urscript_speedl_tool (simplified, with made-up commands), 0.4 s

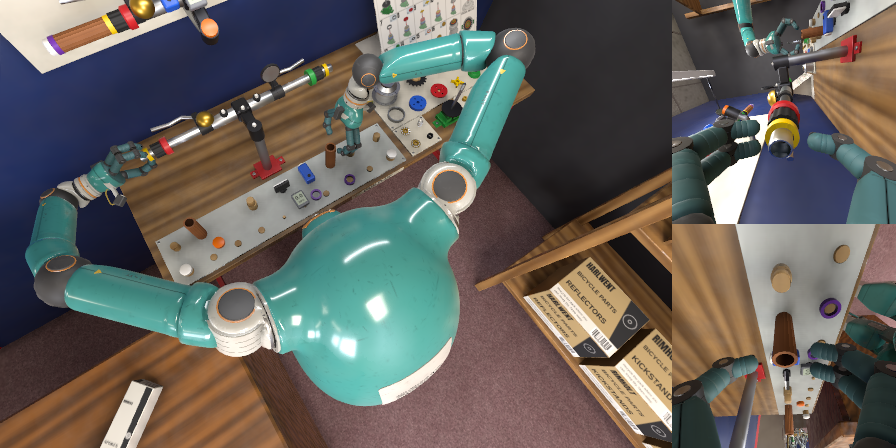R 21 825 557, -29 94 -19, 54 0 -84, 52, tips 0 -35 133, 12 34 134, -12 34 134. L -448 752 464, 82 -4 57, -9 98 20, 45, tips 0 32 130, 12 -31 130, -12 -30 131. Base. Camera 932, 3 94 35, 100 -3 0

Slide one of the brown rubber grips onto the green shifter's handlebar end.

right: speedl(in_tool([0.002, 0.000, 0.094, 0.00, 0.02, 0.00]), a=5)
right: rq_move(200)
right: set_thumb([0.000, 0.031, -0.008])
right: set_index([0.000, -0.029, -0.008])
right: set_middle([0.000, -0.030, -0.008])
left: speedl(in_tool([0.000, 0.000, 0.000, 0.00, 0.00, 0.00]), a=5)
left: rq_move(164)
left: set_thumb([0.000, 0.000, 0.000])
left: set_index([0.000, 0.000, 0.000])
left: set_middle([0.000, 0.000, 0.000])
set_base([0.000, 0.000, 0.000])
